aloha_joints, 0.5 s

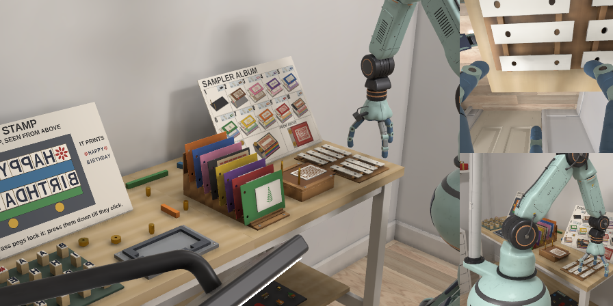R joints 27 27 123 3 25 15, 329 -190 55, -5 -2 -100, 72 -70 -2, 130, tips 0 -73 146, 64 36 146, -63 36 147. Torso joints 276. Base. Camera -405 1675 821, 52 -77 -38, -82 -57 1
[0.467, 0.475, 2.147, 0.045, 0.430, 0.266, 0.92, 0.000, -0.073, 0.146, 0.064, 0.036, 0.146, -0.063, 0.036, 0.147, 0.276, 0.000, 0.000, 0.000]

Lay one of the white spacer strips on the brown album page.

[0.466, 0.457, 2.204, -0.068, 0.333, 0.349, 0.92, 0.000, -0.073, 0.146, 0.064, 0.036, 0.147, -0.063, 0.036, 0.147, 0.276, 0.000, 0.000, 0.000]
